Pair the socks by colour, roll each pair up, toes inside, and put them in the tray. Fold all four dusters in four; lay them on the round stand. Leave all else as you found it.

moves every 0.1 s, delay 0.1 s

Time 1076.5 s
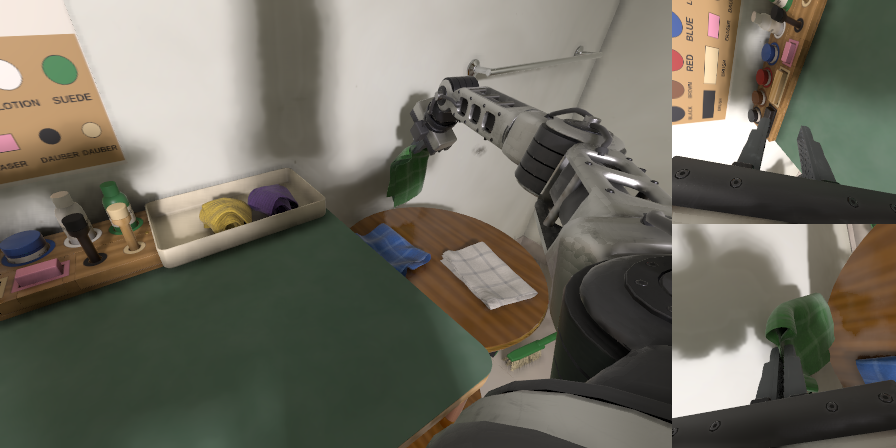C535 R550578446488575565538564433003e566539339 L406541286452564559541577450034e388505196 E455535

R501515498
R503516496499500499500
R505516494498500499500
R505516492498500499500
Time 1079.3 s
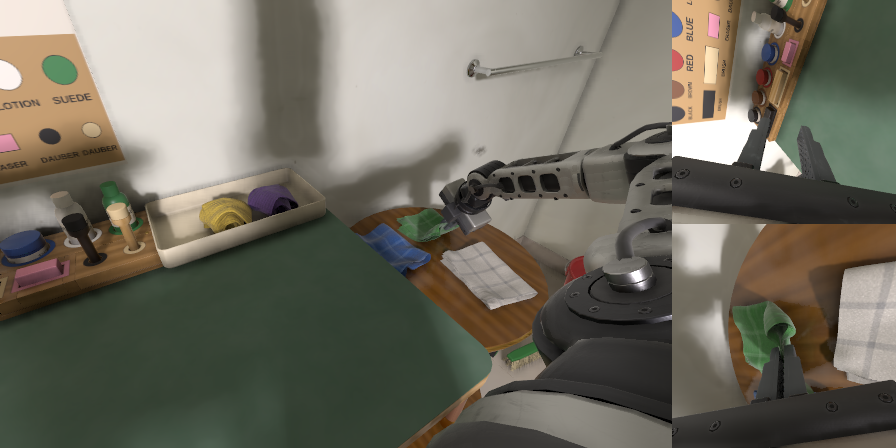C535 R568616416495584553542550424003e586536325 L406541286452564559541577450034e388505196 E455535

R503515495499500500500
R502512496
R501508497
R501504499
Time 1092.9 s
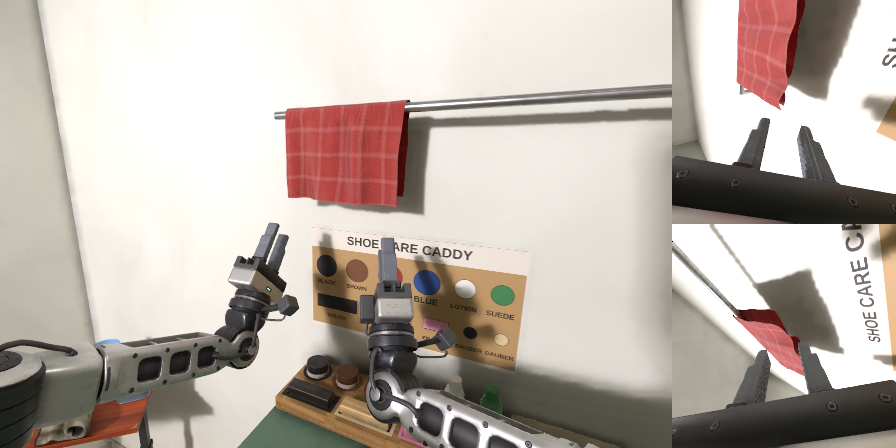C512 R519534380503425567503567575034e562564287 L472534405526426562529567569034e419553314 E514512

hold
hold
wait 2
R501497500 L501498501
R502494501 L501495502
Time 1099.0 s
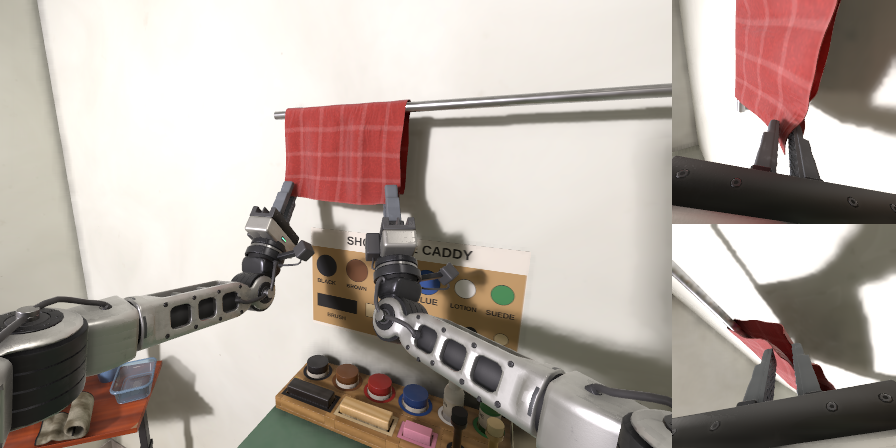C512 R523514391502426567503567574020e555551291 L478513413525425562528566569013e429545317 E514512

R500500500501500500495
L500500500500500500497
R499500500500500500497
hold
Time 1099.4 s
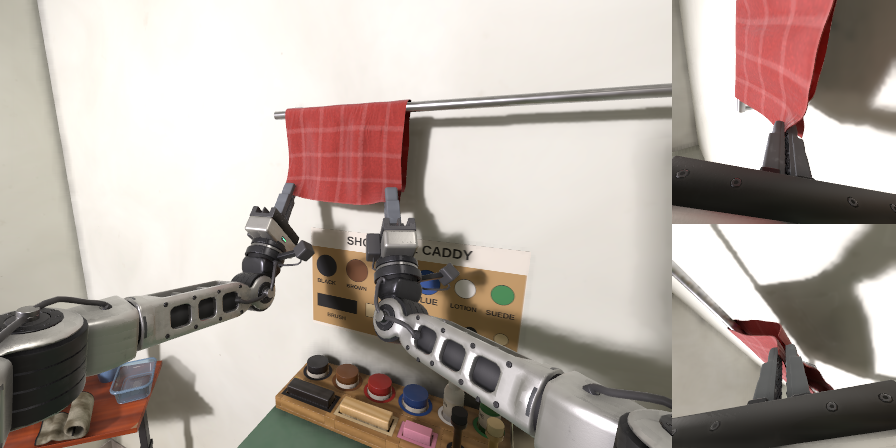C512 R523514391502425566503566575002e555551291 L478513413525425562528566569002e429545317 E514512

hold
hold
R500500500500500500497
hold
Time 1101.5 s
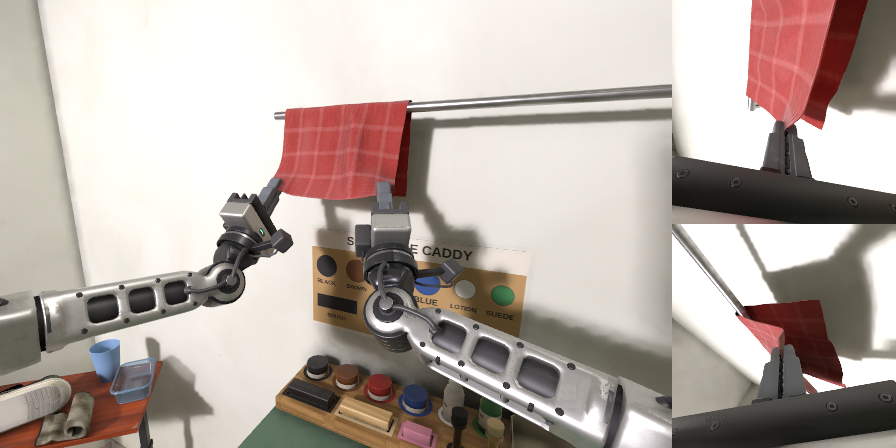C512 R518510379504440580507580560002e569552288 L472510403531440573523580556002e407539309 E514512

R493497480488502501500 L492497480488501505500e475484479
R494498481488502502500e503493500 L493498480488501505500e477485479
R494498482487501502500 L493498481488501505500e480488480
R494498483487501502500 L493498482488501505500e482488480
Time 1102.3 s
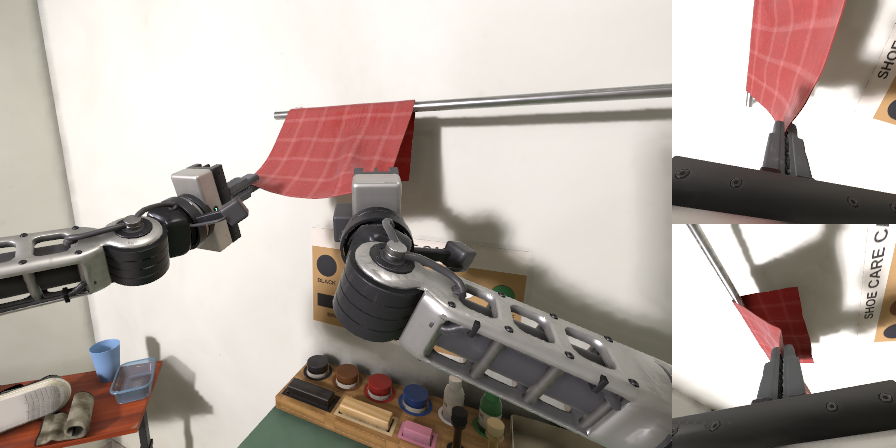C512 R512509363511474596505597526002e571548289 L466508385541474588510597524002e388528291 E514512

R496503484487501502500 L494503481488500505500
R496503484488501502500 L495503481488500505500
R495503483488501503500 L495503481487500505500
R496503482487500503500 L495504480487499504500
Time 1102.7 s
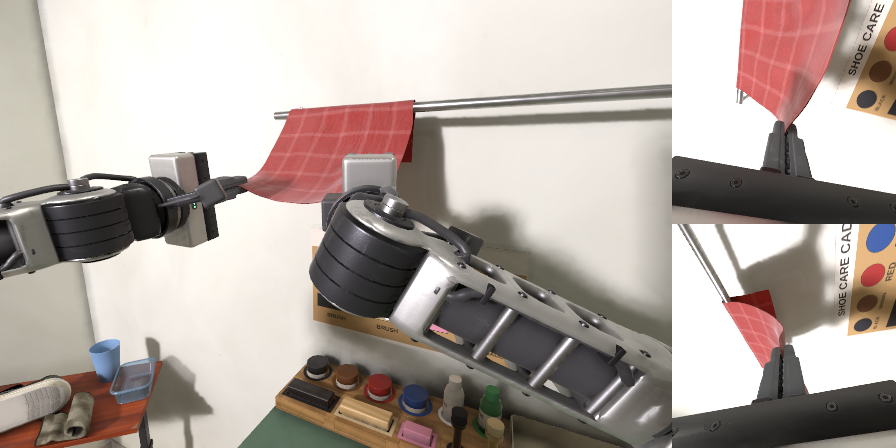C512 R510510356512493599502600507002e567545290 L463509377542493590503600507002e383524283 E514512

R497503482487500504500 L496505479487499504500e495497489
R499504482488500504500 L497505479487499504500e496501493
R499504482488500504500 L498504479487499504500e497500495
R500503482488500504500 L498504479487499504500e498499496
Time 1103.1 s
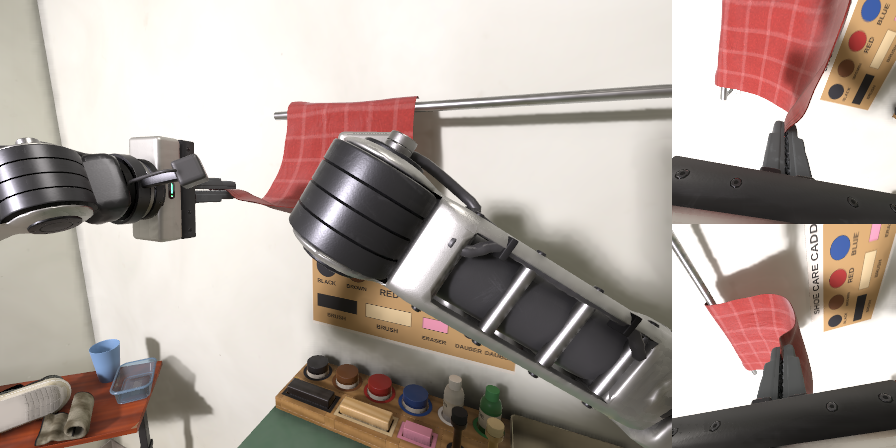C512 R509512347512514598496599486002e562542291 L461511366541515590496599486002e381522278 E514512

R500504482487501503500 L499504479488500504500e500498498
R501504484487501503500 L499505479488500504500e501497499
R502504486488500504500e497490500 L500505480487499504500e502494500
R504505488488499504500e512475497 L501505480487499504500
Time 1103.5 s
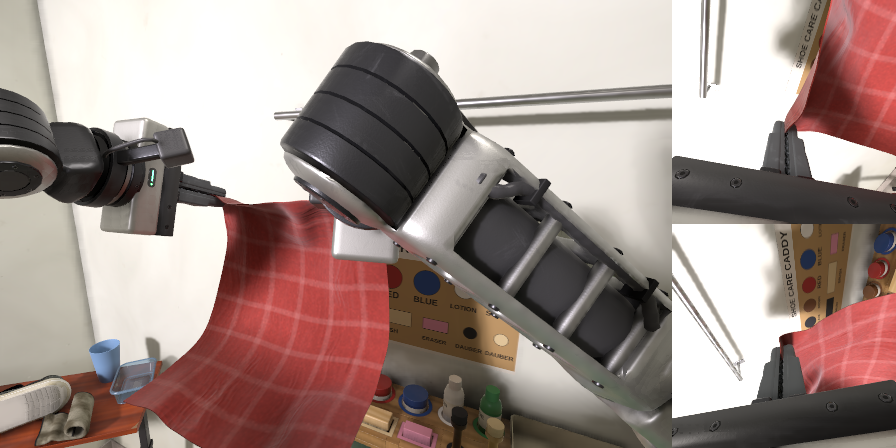C512 R509513339511533594490594468002e559539291 L460513357539533586490594468002e381521277 E514512

R506505490488499503500e517474496 L502505480488498504500
R507505491488498503500e515482496 L503505481488497503500
R508507491488495503500e515490496 L505507482488496502500
R511509491488494503500e517497496 L508509482488495502500e509489508
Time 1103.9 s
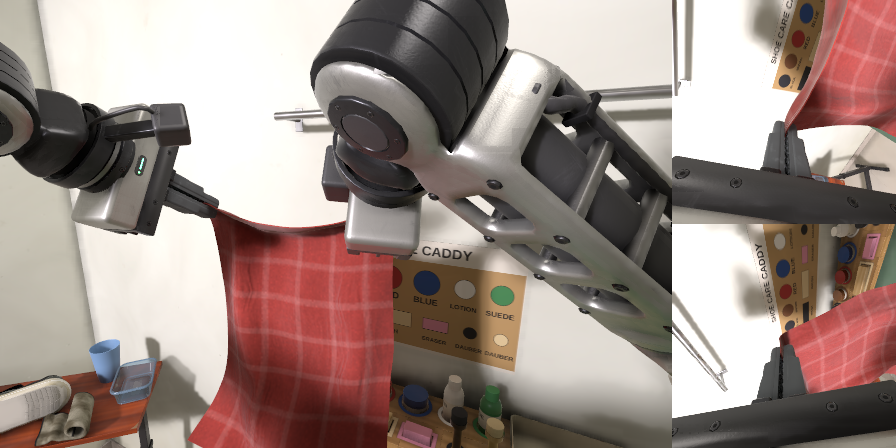C512 R511515335508548588487588454002e564532290 L461515350535549580487587453002e382517277 E514512

R514511491488494503500e518501496 L512511481488495502500
R516513491488495502500e519504496 L514513481488495502500
R517513491489495502500e523503494 L515513481489496502500
R517512491490495502500e523502493 L515512482490496501500
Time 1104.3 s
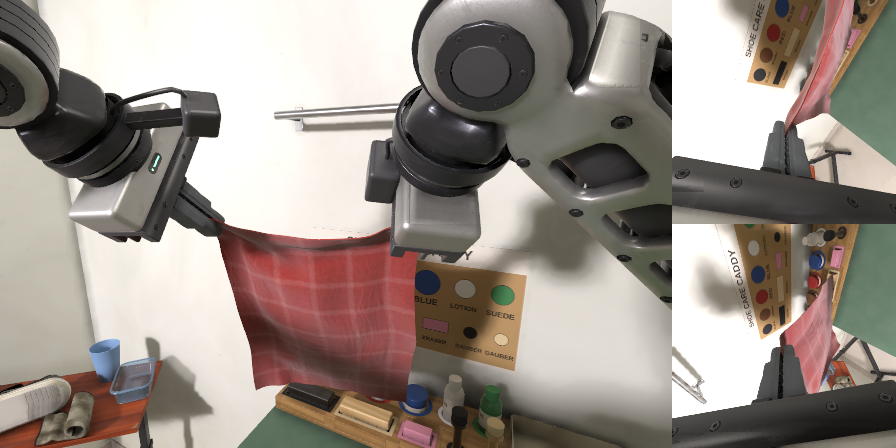C512 R516520331498563578488577438002e572532288 L465519341527563573488577437002e387511280 E514512

R514510493492496502500e520501493 L513510486492497501500
R510508496494497501500e513501495 L509507491494498501500
R505504498e507499497 L504504496
L501502499
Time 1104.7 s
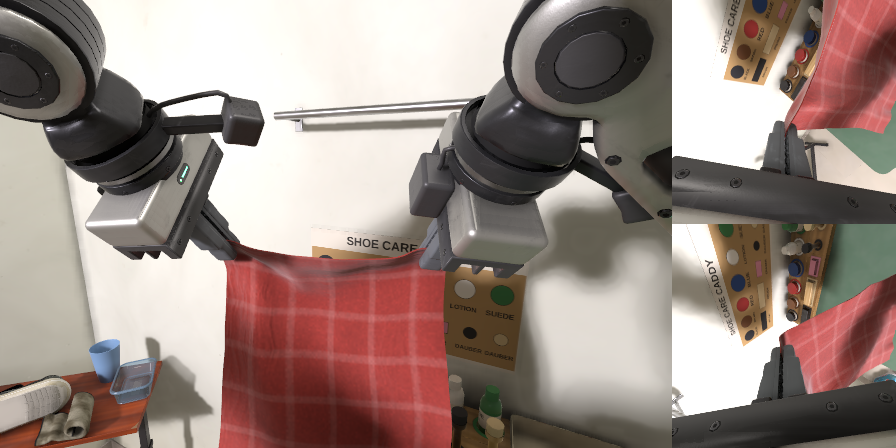C512 R522524328492571570490569428002e581532285 L471524335522572566490569428002e391505282 E514512

R500500500500500500500
R500500500 L500500500
hold
hold
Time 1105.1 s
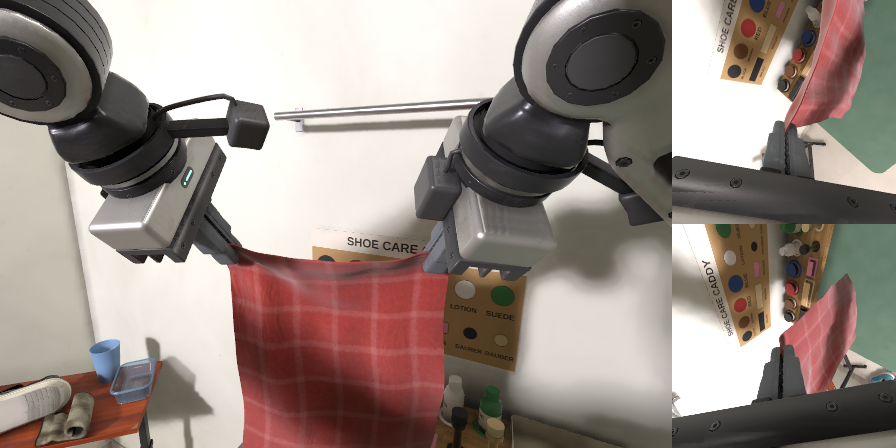C512 R523525328492572569491568428002e582532284 L471524335522572565490568428002e392505282 E514512

hold
hold
hold
hold
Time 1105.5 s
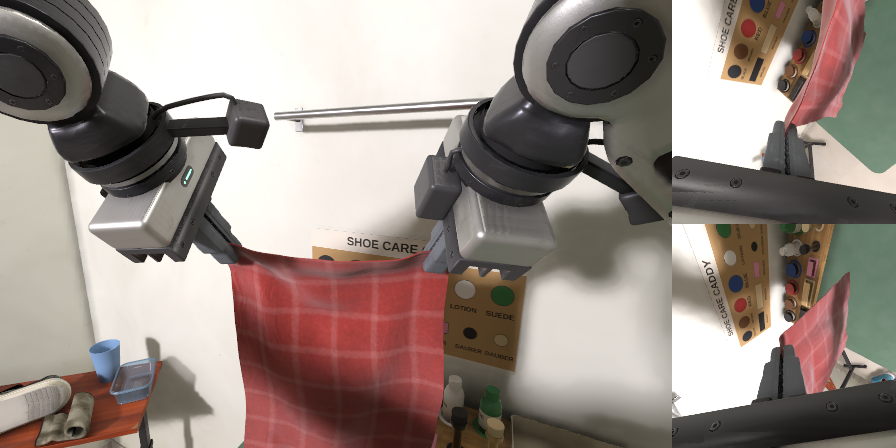C512 R523525328492572569491568428002e582532284 L471524335522572565490568428002e392505282 E514512

L500500500499499500500
hold
L500500500500500500500
hold
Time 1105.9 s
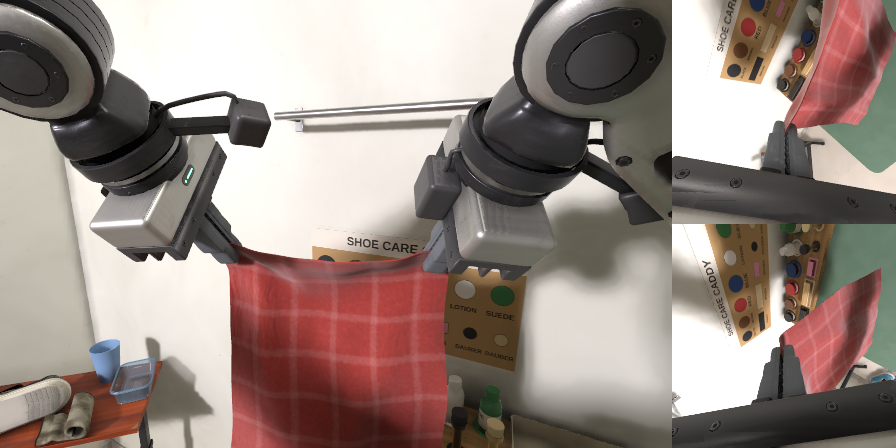C512 R523525328492572569491569428002e582532284 L471524335522573565491568427002e392505282 E514512

hold
hold
B500500498
B498500488
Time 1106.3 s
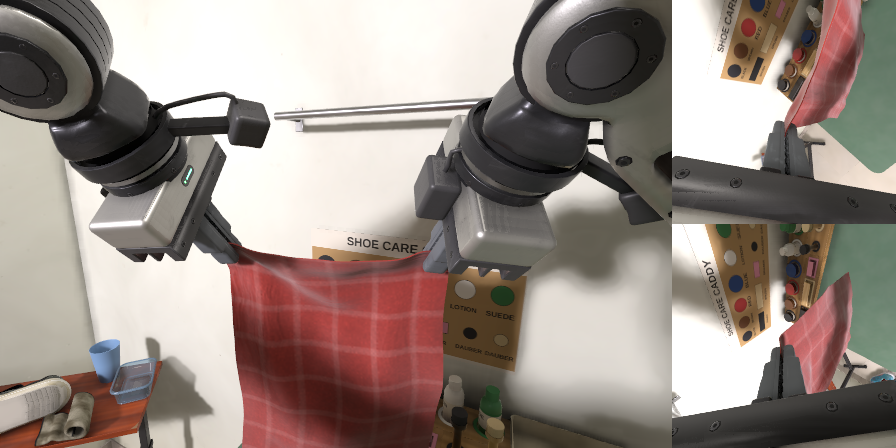C512 R523525328492572569491569428002e582532284 L471524335522573565490568427002e392505282 E514512

B494500473
L502500499 B490500457
L502500499 B488501444
R502500499 B487501435
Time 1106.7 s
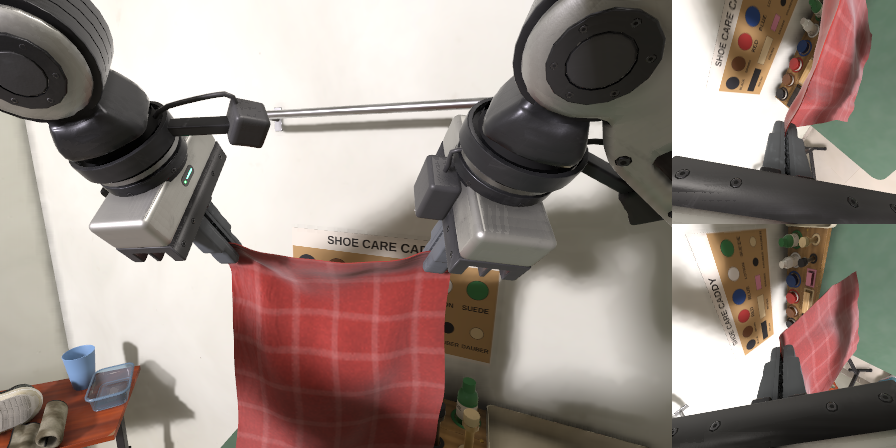C512 R523525328492572569491568428002e582532284 L471524335522573565490568427002e392505282 E514512

B486501432
L501500500 B486501434
B488501441
L499500500 B490500452
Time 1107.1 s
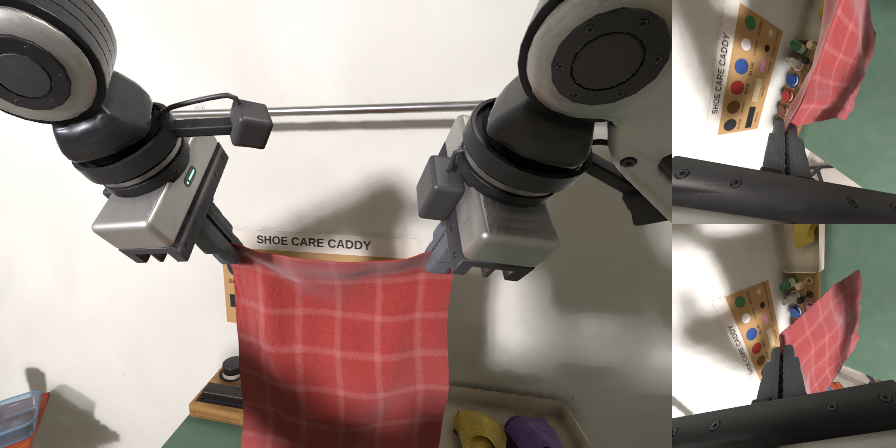C512 R523525328491572569491569428002e583532282 L472524335522573565490568427002e393505284 E514512

R499500501 B493500467
B497500484
R498500501 L498500500
hold
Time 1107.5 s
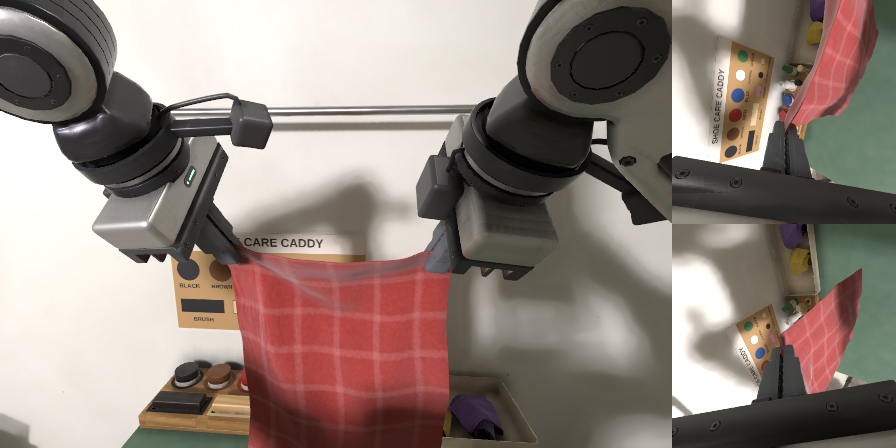C512 R523524328491572569491569428002e582532285 L472524335522573565490568427002e392505283 E514512

hold
hold
hold
L500500500
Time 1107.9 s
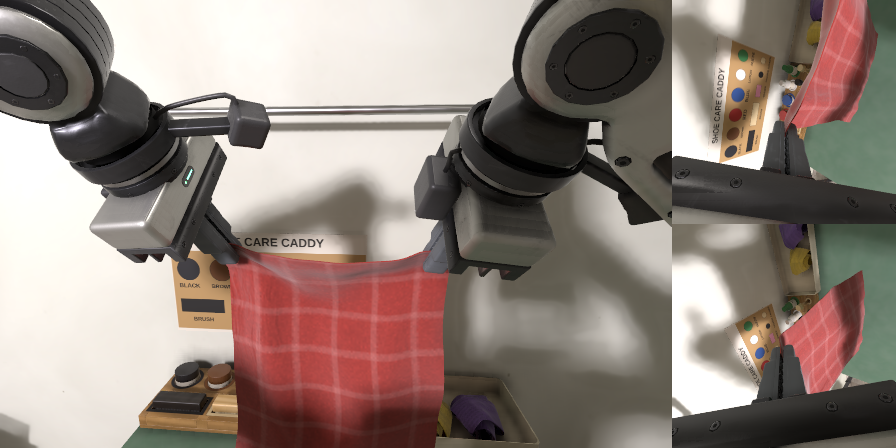C512 R523525328492572569491568428002e582532284 L471524335522573565490568427002e392505282 E514512

hold
hold
hold
hold
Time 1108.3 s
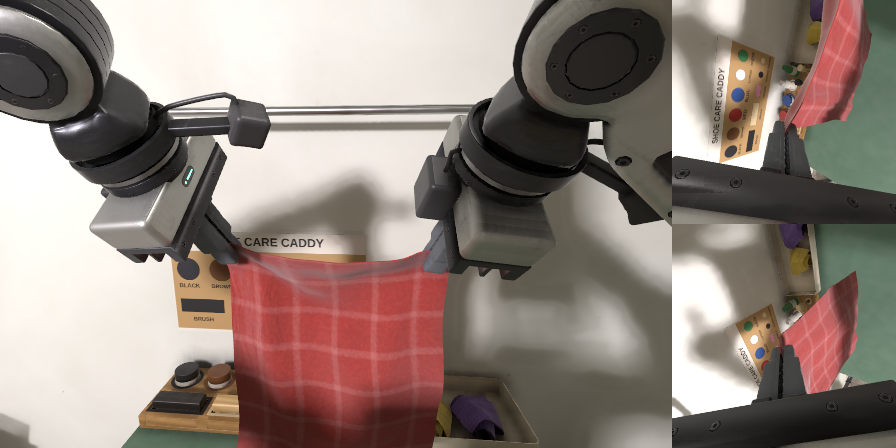C512 R523525328492572569491568428002e582532284 L471524335522573565490568427002e392505282 E514512

hold
E499501
E485517
E458544
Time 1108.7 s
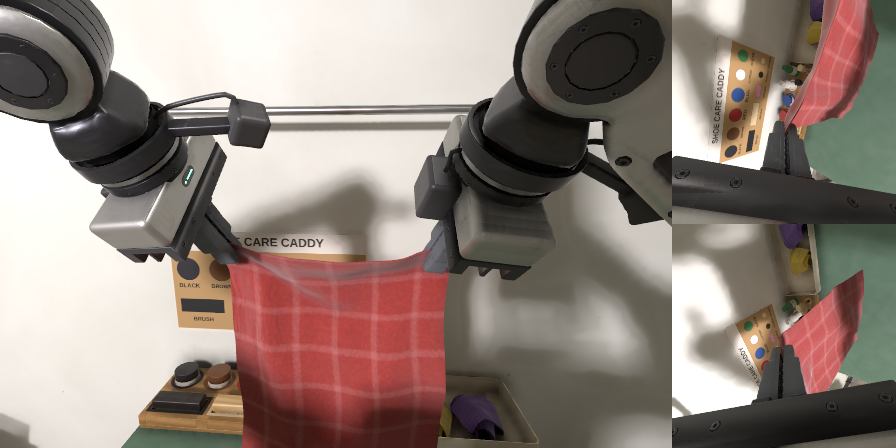C512 R523525328492572569491568428002e582532284 L471524335522573565491568427002e392505282 E514512

E430573
E416588
E423581
E449554
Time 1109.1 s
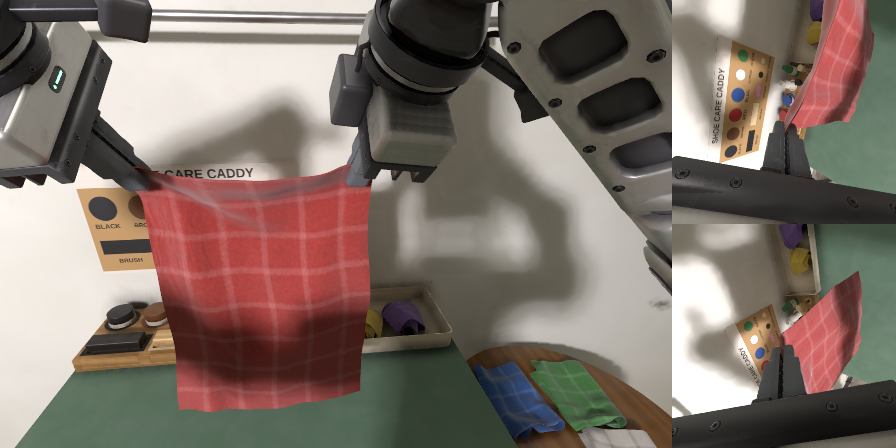C529 R494518332472572564511568428002e562526307 L442518324503573569511568428002e381498251 E498529

hold
hold
hold
hold
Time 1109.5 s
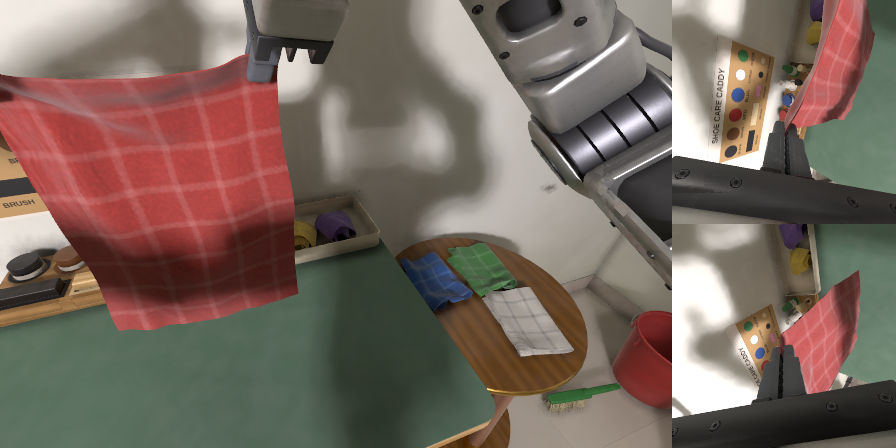C537 R480515332464572560521568430002e552523316 L431515317494573569521568430002e379496237 E490537

hold
hold
hold
hold
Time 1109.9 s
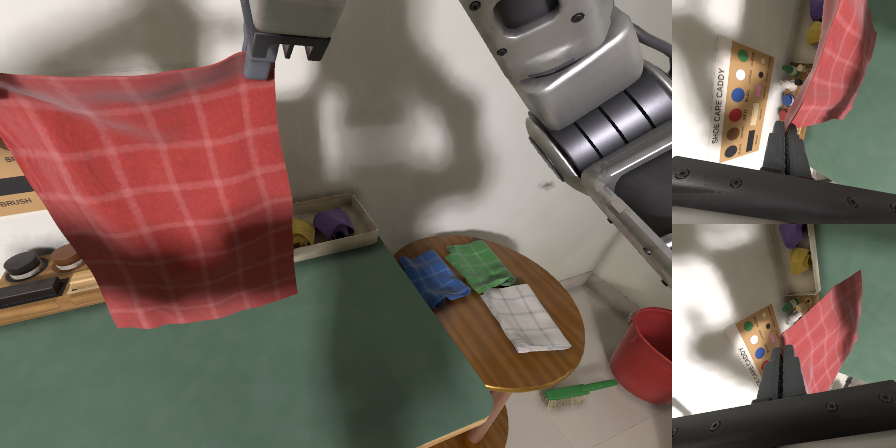C537 R480515332464572560521568430002e552523316 L430515317494573569521568430002e379496237 E490537

hold
hold
hold
R503501500 L503501500
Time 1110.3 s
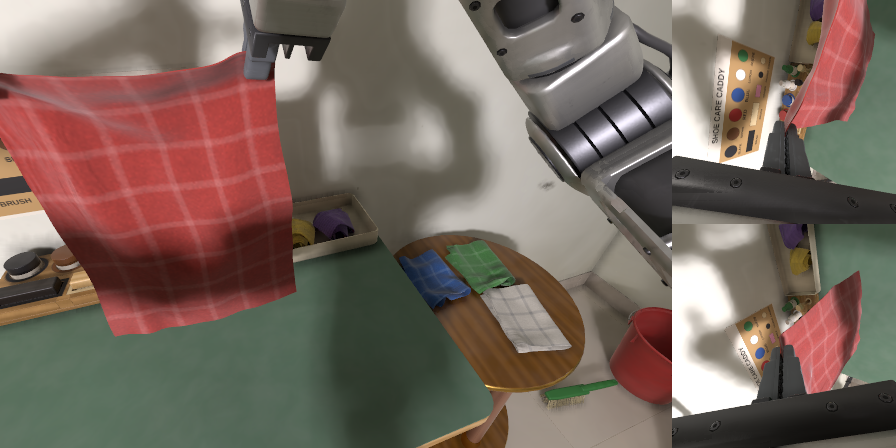C537 R480515332464572560521568430002e552523316 L430515317494573569521568430002e379496237 E490537

R507501500499500500500e511498500 L507502499499500499500
R512502500498500499500e518494499 L512502499498500499500
R514503499497499499500e522493498 L514503498497500499500
R516505499496499499500e524493497 L516505498497500499500
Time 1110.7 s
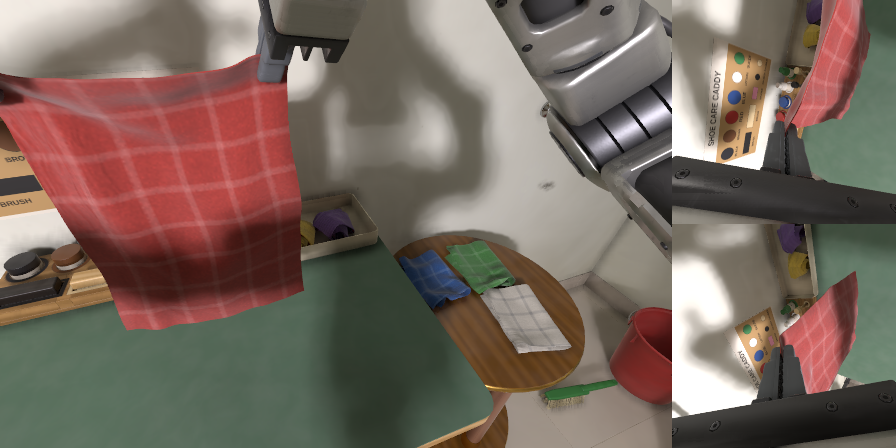C537 R485516332465574558522567429002e558521315 L435516316494574567522566428002e381493239 E490537

R517505499496499499500e524493496 L517505497497500498500
R517506498496500499500e524493495 L517506497497500498500
R516507498496500499500e524493494 L516507496497500498500
R516507497497499499500e523496494 L515507496496500498500
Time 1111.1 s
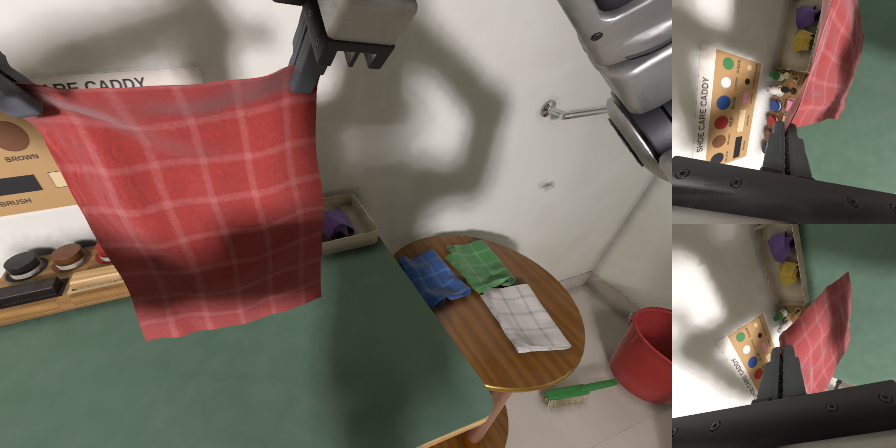C537 R492519331465577553523562425002e569518313 L442519315496577563524562425002e384490242 E490537

R516508496496499499500e522495493 L515508496496500498500
R516508496496499499500e521494492 L515509495496500498500
R515509495496500498500e521495492 L515510494497500498500
R514510494496500498500e519496492 L514510493497500498500
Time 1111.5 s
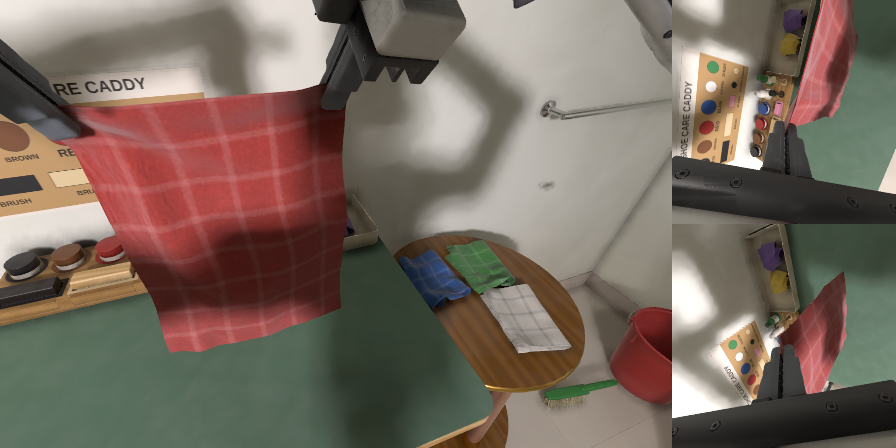C537 R498522329466580549525558423002e576517311 L448522313498580559525558422002e386488244 E490537

R513510494496499499500e517500493 L513511492496500498500
R512511493496499499500 L512511492496500499500
R511512492496500499500 L511511492497500499500
R510512492497500499500 L510512491497500499500
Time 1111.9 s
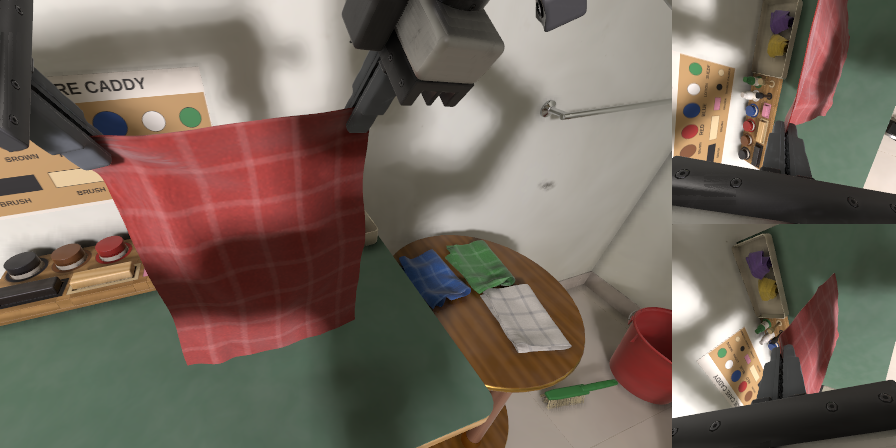C537 R504527326467584544526553419002e584517307 L454528309500584555527553419002e389486247 E490537

R510513492 L509513492498500499500
R509513493499500499500 L508513493499500499500
R507512493498500499500 L507512493499500499500
R505510494 L505510493498500500500
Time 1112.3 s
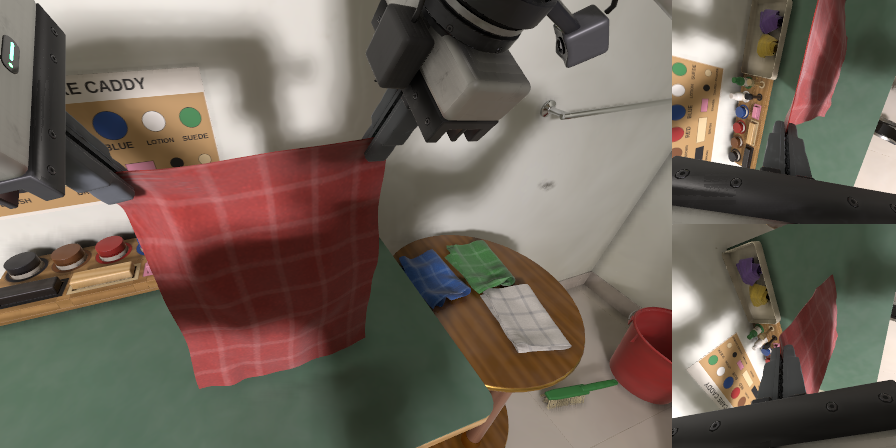C537 R507532323468585542527551419002e588520306 L457532306501585553527551419002e390486248 E490537

R503507496 L503507495
R502504498
hold
L500500500
